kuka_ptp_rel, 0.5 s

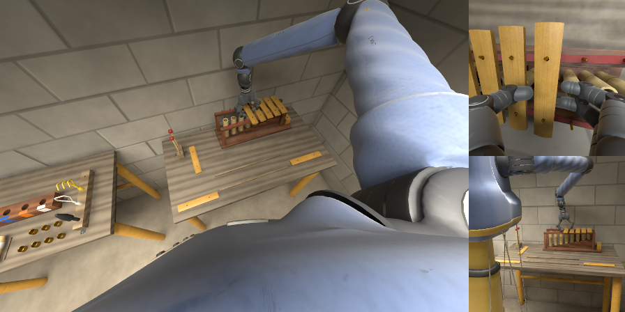R joints 95 33 -123 84 -68 0 47, 852 -330 197, 2 -17 -99, -7 98 -17, 45, tips 0 -35 158, 15 33 160, -15 32 160. Torso joints 908. Base. Head -16 58. Camera 125 -25 928, 50 -14 -85, -28 -96 0

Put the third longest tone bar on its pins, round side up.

PTP_REL {A1 1.91, A2 -0.52, A3 -0.25, A4 2.04, A5 -0.93, A6 0.81, A7 2.08}
GRIP(51.0)
SET_thumb({thumb_x 0.0, thumb_y -1.8, thumb_z 2.3})
SET_index({index_x 0.0, index_y 3.1, index_z 0.9})
SET_middle({middle_x 0.0, middle_y 3.3, middle_z 2.1})
